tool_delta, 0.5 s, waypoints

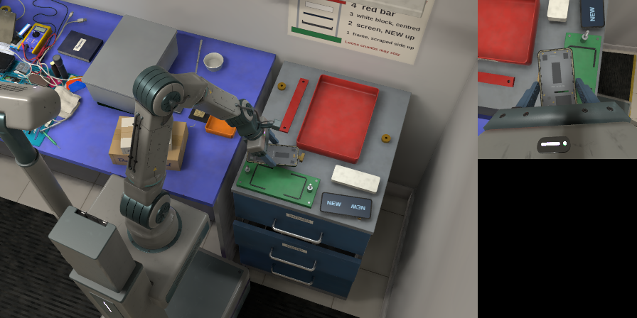R 43 1594 965, 45 89 -6, -13 0 -99, 73. Base. Camera 1689, -3 86 51, 100 4 0

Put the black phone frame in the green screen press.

R500559541488500521495 B500500500
